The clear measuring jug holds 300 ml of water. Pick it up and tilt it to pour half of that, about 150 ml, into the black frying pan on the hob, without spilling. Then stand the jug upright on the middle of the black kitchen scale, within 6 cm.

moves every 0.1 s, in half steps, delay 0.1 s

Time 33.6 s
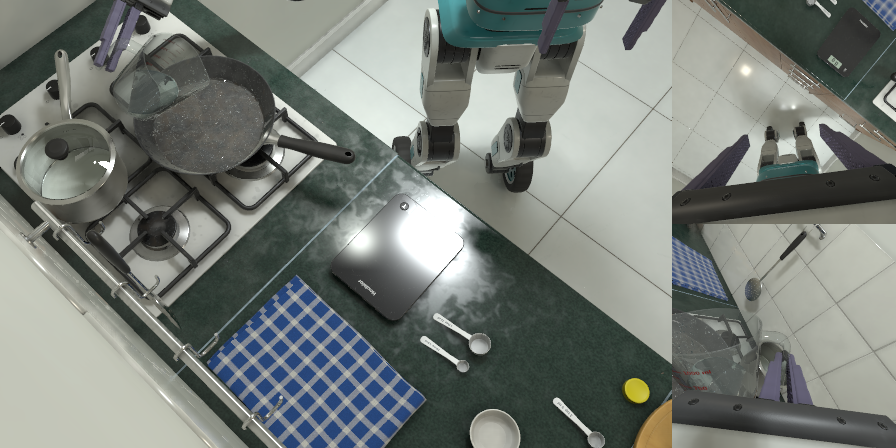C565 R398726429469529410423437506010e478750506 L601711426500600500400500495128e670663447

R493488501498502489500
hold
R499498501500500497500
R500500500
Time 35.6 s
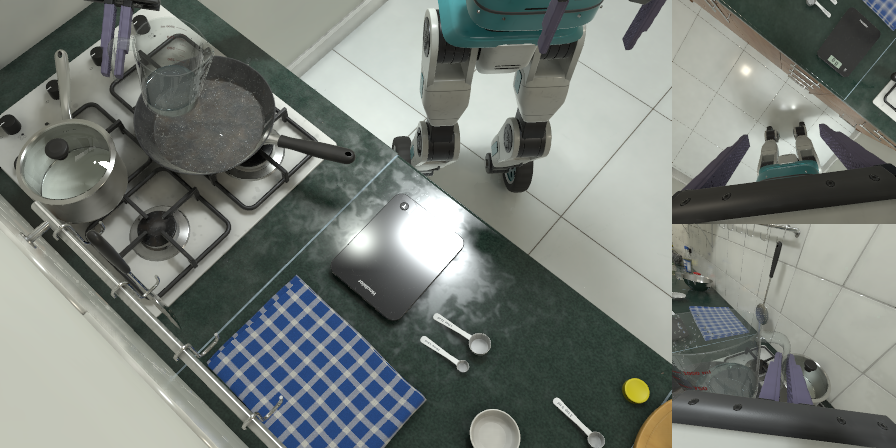C565 R408724419494538408402482499010e472739501 L601711426500600500400500495128e670663447

R586504435502480493500
R586506435502480493500
R586504435500480494500
R588504433500480494500
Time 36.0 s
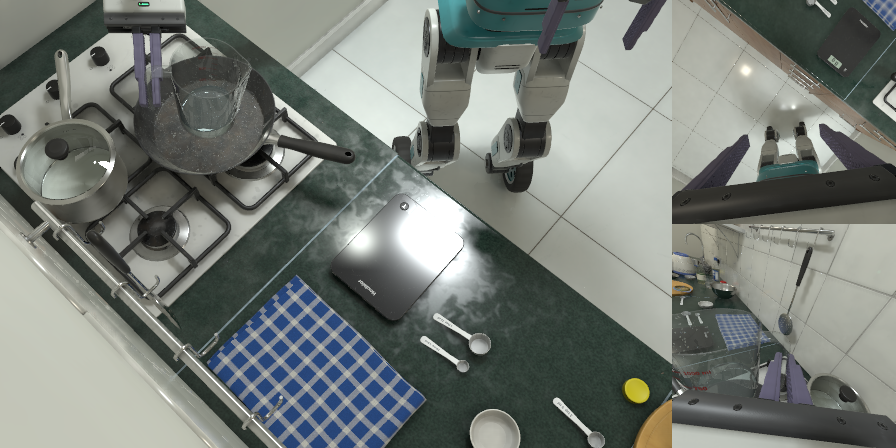C565 R424725406507539408402486487010e473741499 L601711426500600500400500495128e670663447

R588504436502480493500
R588504436502480493500
R586502435501480492500
R585504436501482492500
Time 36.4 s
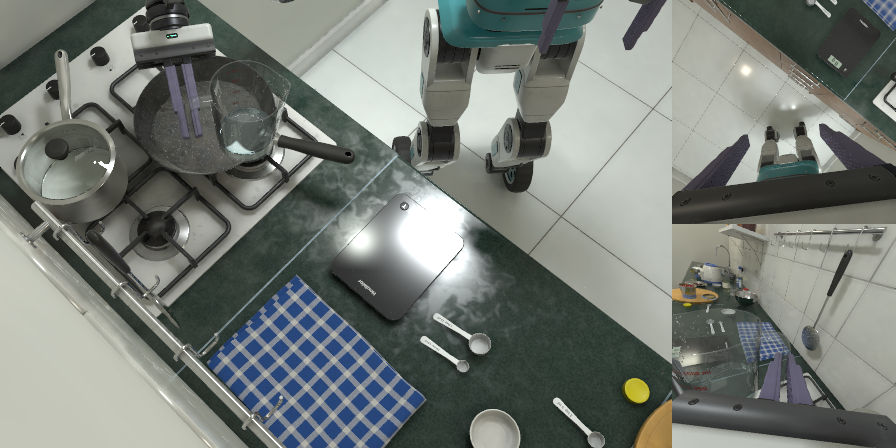C565 R443727391522540411404490472010e473741495 L601711426500600500400500495128e670663447

R585504436500482494500
R588502436500480494500e503488458
R586502437502480493500
R585504436502482493500
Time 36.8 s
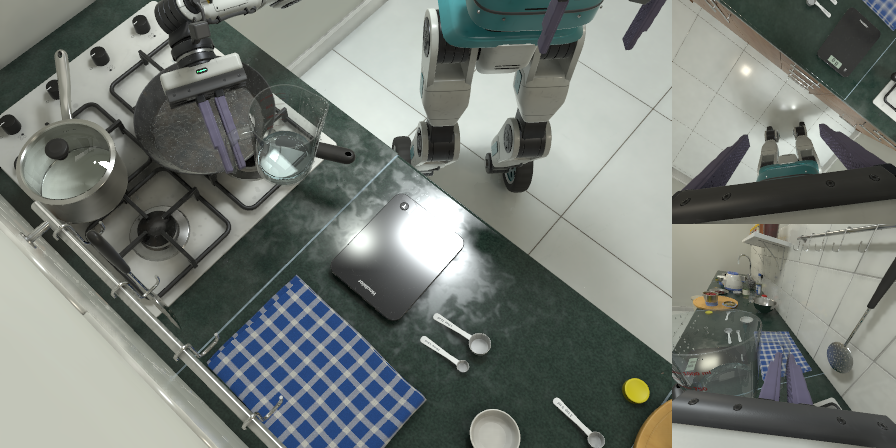C565 R462728377536540415409495459010e474739488 L601711426500600500400500495128e670663447

R585502436500482494500
R585502436500480494500
R585502436502480493500
R585502436502482493500
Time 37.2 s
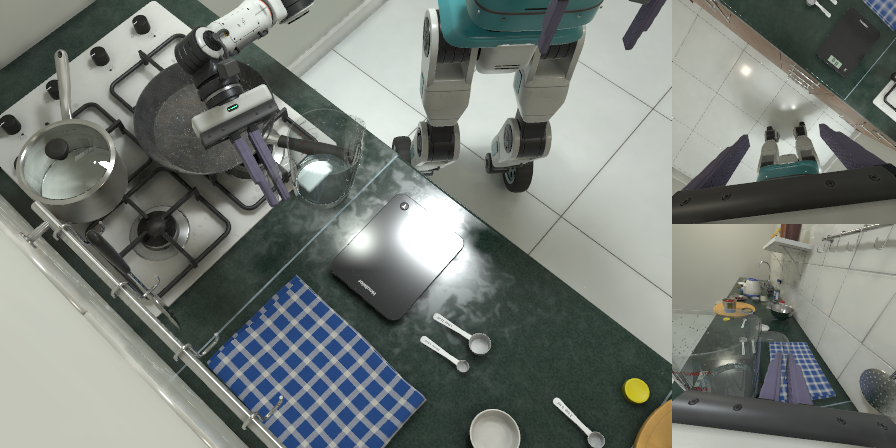C565 R480730363549540422416499446010e477737476 L601711426500600500400500495128e670663447

R583506437502484493500
R577514442502484493500
R565528453500486494500
R553544464500490497500
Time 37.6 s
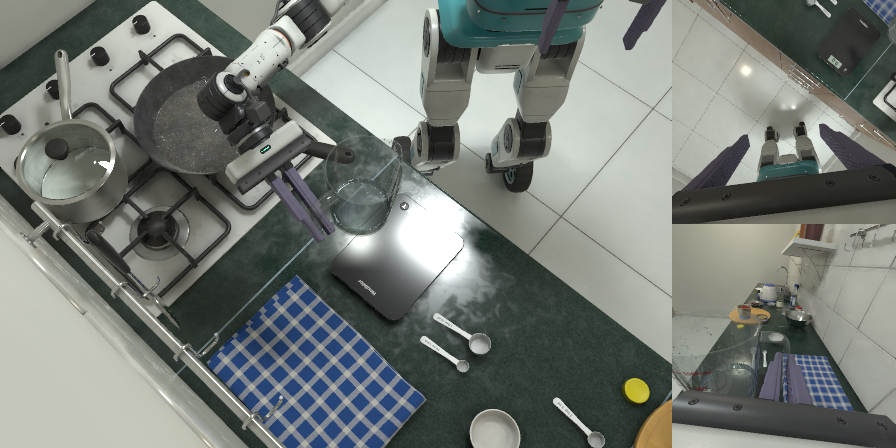C565 R500732348562538431425503434010e487735457 L601711426500600500400500495128e670663447

R541560474501492499500e534518472
R532572482501494499500
R529578485500496497500
R525576486501496499500
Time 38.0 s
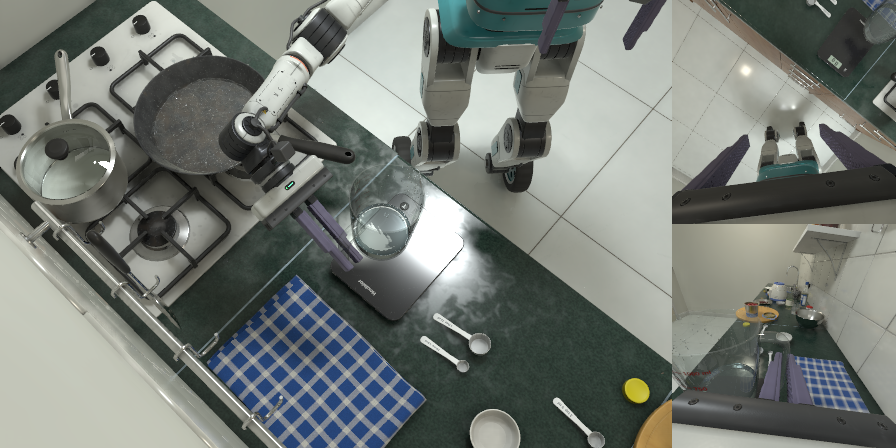C565 R507744342565537434428503430010e492738454 L601711426500600500400500495128e670663447

R520570490
R516558491501498499500
R512548495
R506534498501498499500
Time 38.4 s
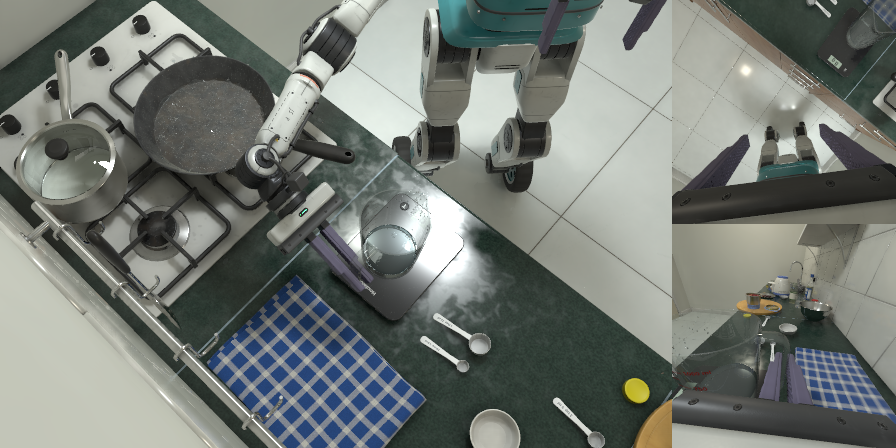C565 R512762339567537436430503429010e497743451 L601711426500600500400500495128e670663447

R503526500
R501518501
R500512503
R499506501503500497500
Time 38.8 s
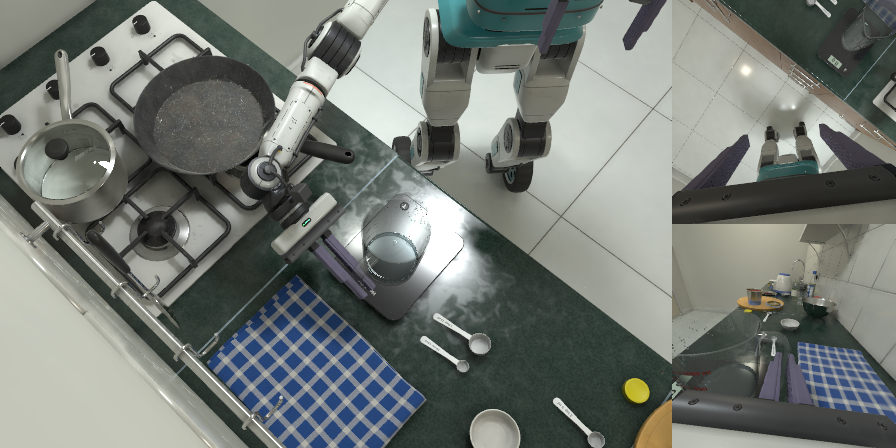C565 R513767339568537436431503428010e498743451 L601711426500600500400500495128e670663447

R500502500
hold
hold
hold
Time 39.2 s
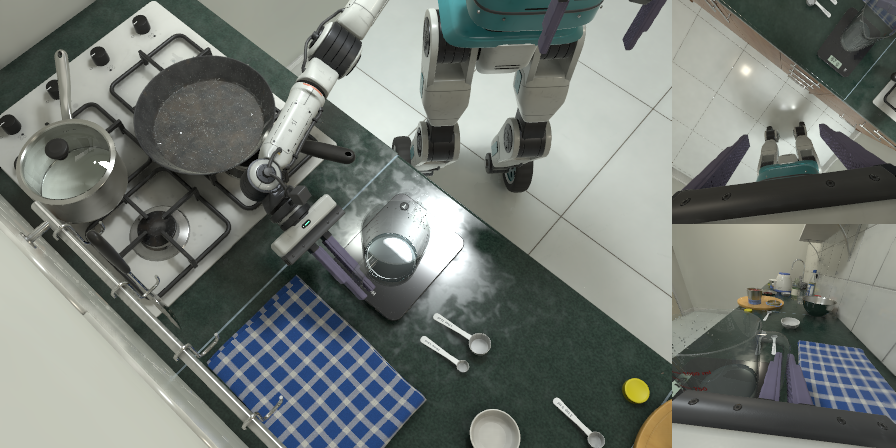C565 R513768339568537437431504428010e499743450 L601711426500600500400500495128e670663447

hold
R499500501501500499524
R500500500500500500500
R501500501
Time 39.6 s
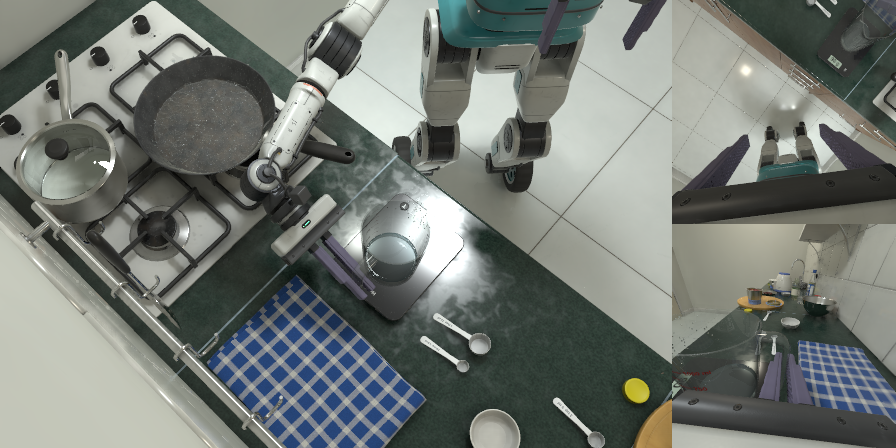C565 R513768339568537437431505428010e499743450 L601711426500600500400500495128e670663447

hold
hold
hold
hold
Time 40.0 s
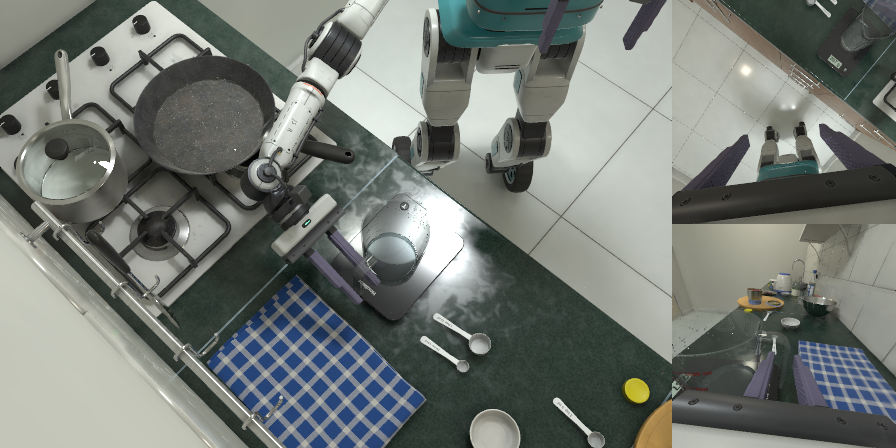C565 R513768339568537437431504428034e499743450 L601711426500600500400500495128e670663447

R497498503
R494496505
R487494512
R479488519
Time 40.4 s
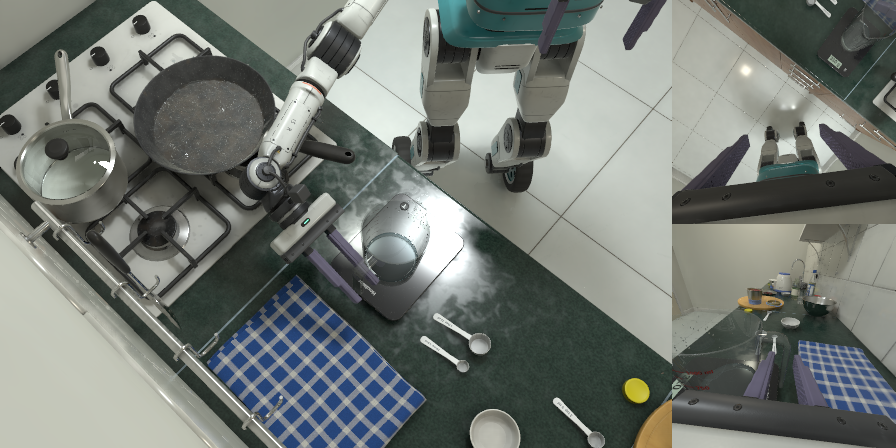C565 R512767340568537437431504428034e498743451 L601711426500600500400500495128e670663447

R472484525
R468480531
R465476533
R465472533
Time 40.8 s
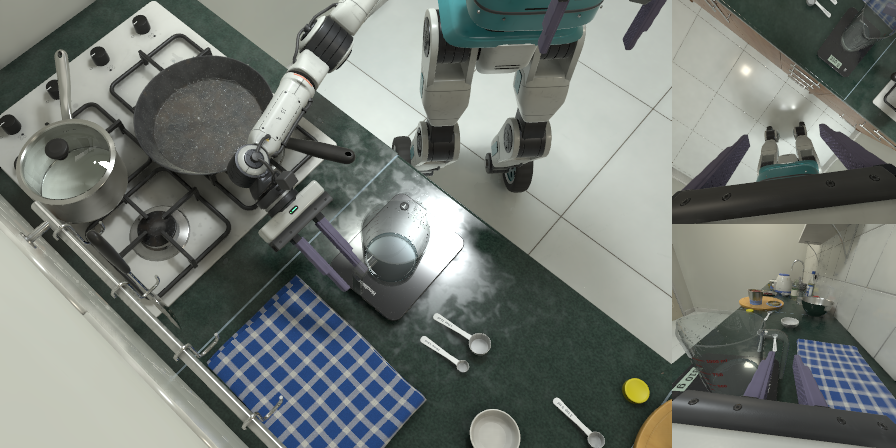C565 R507764345568537437430504428034e494744455 L601711426500600500400500495128e670663447

R467462532
R467452529
R469450528
R473454524
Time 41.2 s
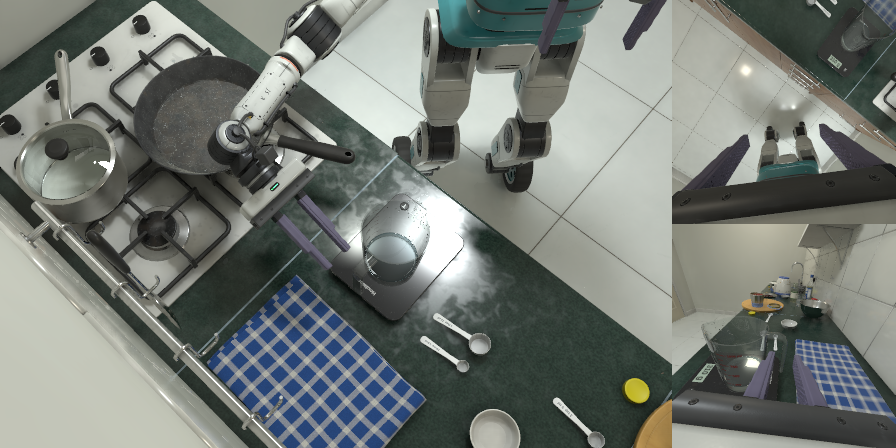C565 R498755353568537437430504428034e487741462 L601711426500600500400500495128e670663447

R482464519e490492506
R488474513
R494488505
hold
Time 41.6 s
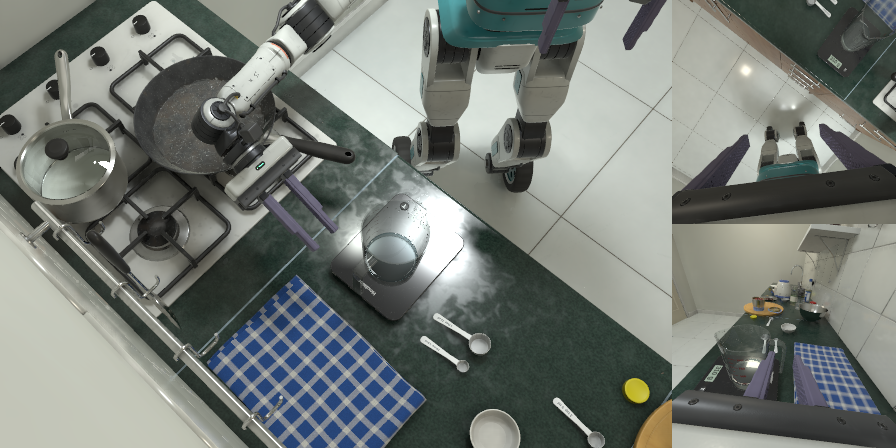C565 R495748357568537437431504428034e485740463 L601711426500600500400500495128e670664447

R500500500
hold
hold
hold
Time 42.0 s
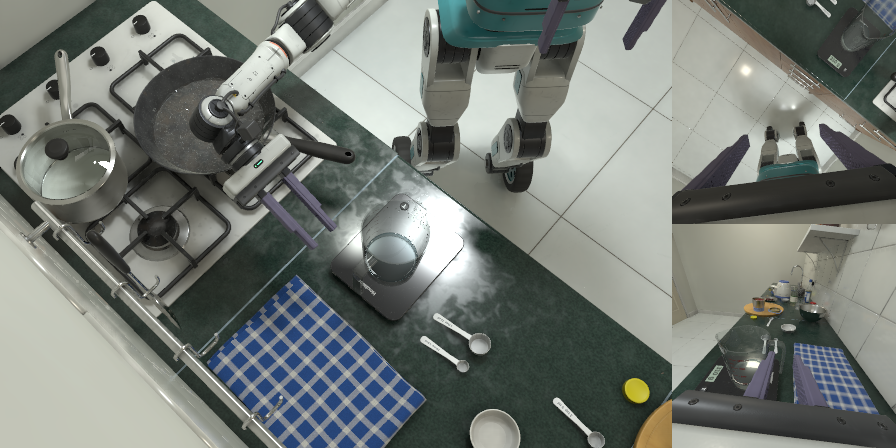C565 R494747357568537437431504428034e485740463 L601711426500600500400500495128e670664447

hold
hold
hold
hold
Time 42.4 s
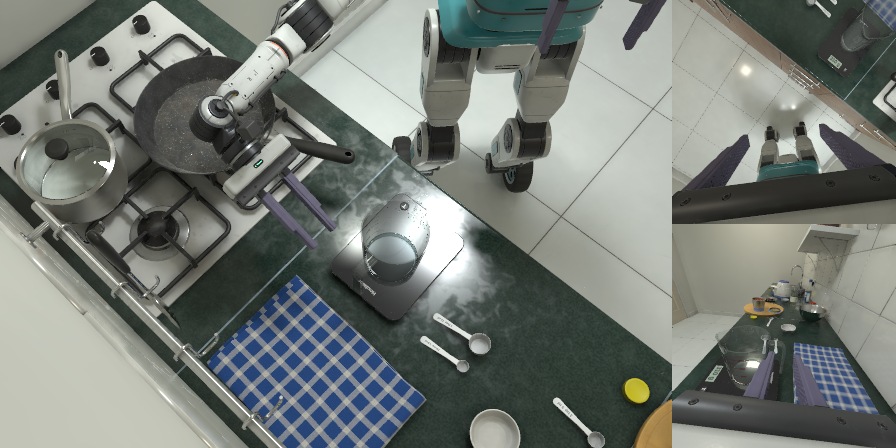C565 R494747357568537437431504428034e485740463 L601711426500600500400500495128e670664447

hold
hold
hold
hold
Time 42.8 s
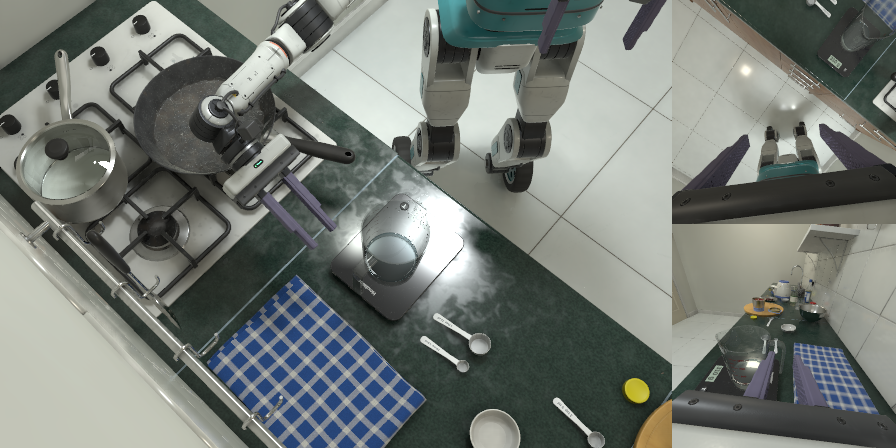C565 R494747357568537437431504428034e485740463 L601711426500600500400500495128e670664447

hold
hold
hold
hold
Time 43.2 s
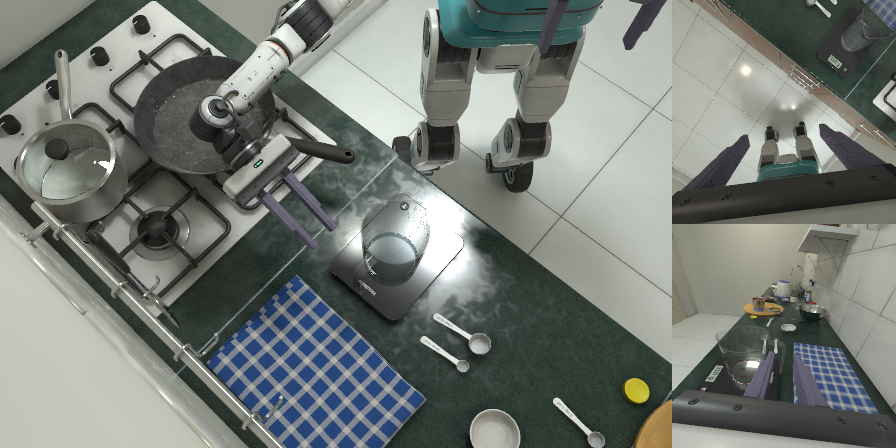C565 R494747357568537437431504428034e485740463 L601711426500600500400500495128e670664447

hold
hold
hold
hold
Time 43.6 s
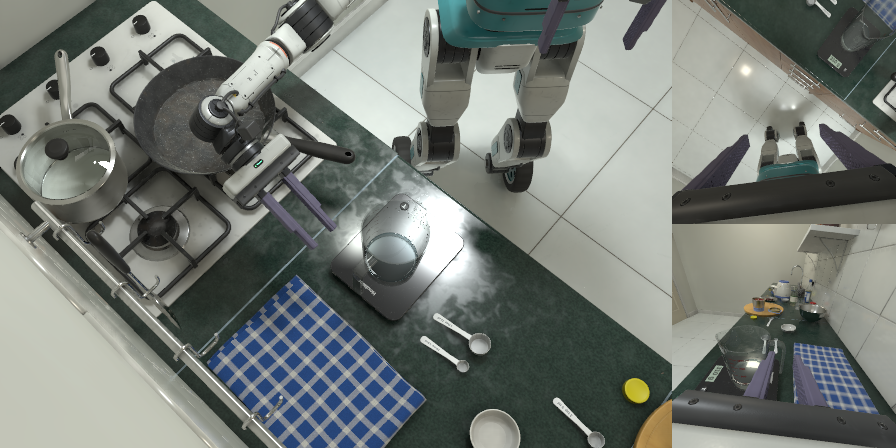C565 R494747357568537437431504428034e485740463 L601711426500600500400500495128e670664447

hold
hold
hold
hold
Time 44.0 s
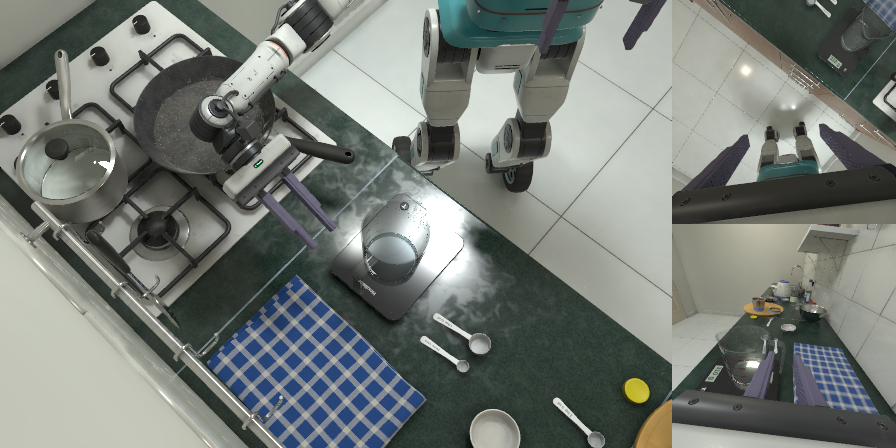C565 R494747357568537437431504428034e485740463 L601711426500600500400500495128e670664447

hold
hold
hold
hold
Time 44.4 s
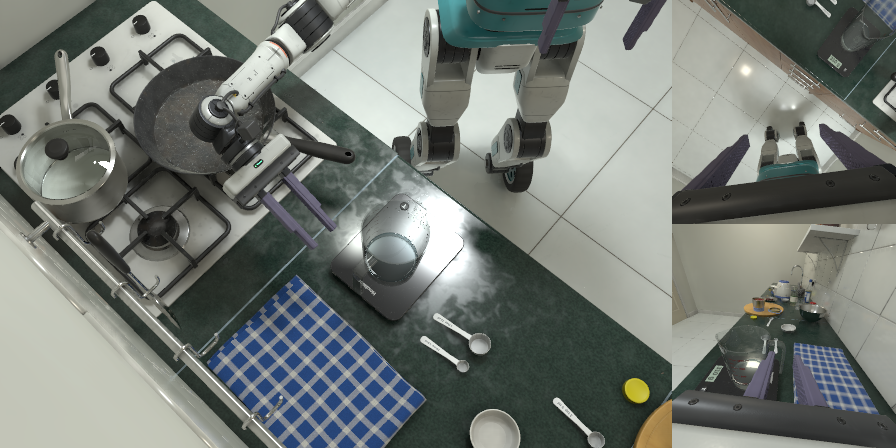C565 R494747357568537437431504428034e485740463 L601711426500600500400500495128e670664447

hold
hold
hold
hold
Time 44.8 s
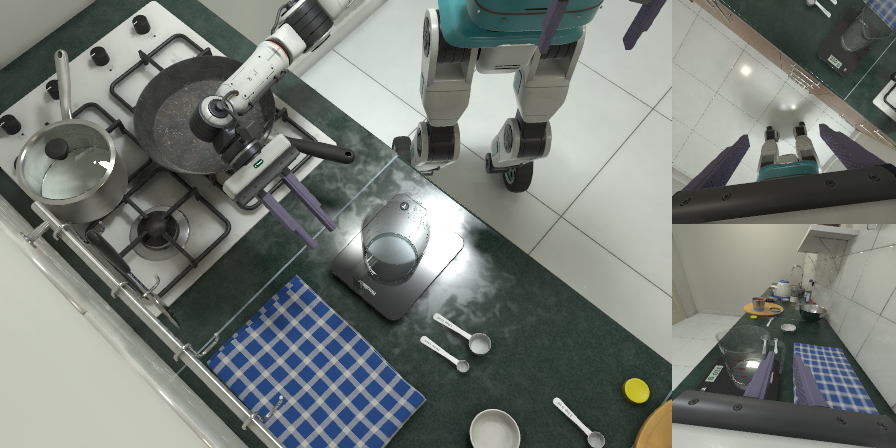C565 R494747357568537437431504428034e485740463 L601711426500600500400500495128e670664447

done
